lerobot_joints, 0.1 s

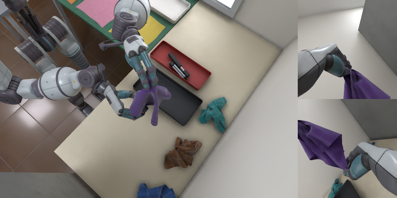R joints 6 12 -36 120 -41 -51 128, 595 33 225, 74 62 -26, 64 -77 0, 14, tips 22 42 152, 30 76 155, 6 77 154. L joints 28 39 -36 133 -25 -34 64, 615 40 463, 84 -40 -37, -34 15 -93, 0, tips 20 -48 154, 31 -63 155, 6 -62 155. Torso joints 569. Base. Camera 784 -165 1047, -21 27 -94, 78 63 0
{"right_j1.pos": 6.3, "right_j2.pos": 11.8, "right_j3.pos": -36.1, "right_j4.pos": 120.2, "right_j5.pos": -41.2, "right_j6.pos": -51.3, "right_j7.pos": 128.3, "right_grip.pos": 12, "right_thumb_x.pos": 21.6, "right_thumb_y.pos": 41.8, "right_thumb_z.pos": 152.3, "right_index_x.pos": 29.6, "right_index_y.pos": 75.6, "right_index_z.pos": 154.5, "right_middle_x.pos": 5.9, "right_middle_y.pos": 76.5, "right_middle_z.pos": 154.1, "left_j1.pos": 28.4, "left_j2.pos": 39.4, "left_j3.pos": -36.0, "left_j4.pos": 133.4, "left_j5.pos": -25.2, "left_j6.pos": -34.1, "left_j7.pos": 64.1, "left_grip.pos": 0, "left_thumb_x.pos": 20.0, "left_thumb_y.pos": -47.9, "left_thumb_z.pos": 154.3, "left_index_x.pos": 31.3, "left_index_y.pos": -63.2, "left_index_z.pos": 155.1, "left_middle_x.pos": 5.6, "left_middle_y.pos": -61.8, "left_middle_z.pos": 154.9, "t1.pos": 568.6, "forward.pos": 0.0, "left.pos": 0.0, "turn_left.pos": 0.0}

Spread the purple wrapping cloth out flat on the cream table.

{"right_j1.pos": 6.3, "right_j2.pos": 11.8, "right_j3.pos": -36.1, "right_j4.pos": 120.2, "right_j5.pos": -41.2, "right_j6.pos": -51.3, "right_j7.pos": 128.3, "right_grip.pos": 7, "right_thumb_x.pos": 21.5, "right_thumb_y.pos": 44.4, "right_thumb_z.pos": 152.7, "right_index_x.pos": 29.6, "right_index_y.pos": 71.6, "right_index_z.pos": 153.9, "right_middle_x.pos": 5.9, "right_middle_y.pos": 73.5, "right_middle_z.pos": 154.4, "left_j1.pos": 28.4, "left_j2.pos": 39.4, "left_j3.pos": -36.0, "left_j4.pos": 133.5, "left_j5.pos": -25.2, "left_j6.pos": -34.1, "left_j7.pos": 64.1, "left_grip.pos": 0, "left_thumb_x.pos": 23.3, "left_thumb_y.pos": -69.8, "left_thumb_z.pos": 146.9, "left_index_x.pos": 29.2, "left_index_y.pos": -49.2, "left_index_z.pos": 149.7, "left_middle_x.pos": 6.3, "left_middle_y.pos": -55.5, "left_middle_z.pos": 151.7, "t1.pos": 568.6, "forward.pos": 0.0, "left.pos": 0.1, "turn_left.pos": 0.0}
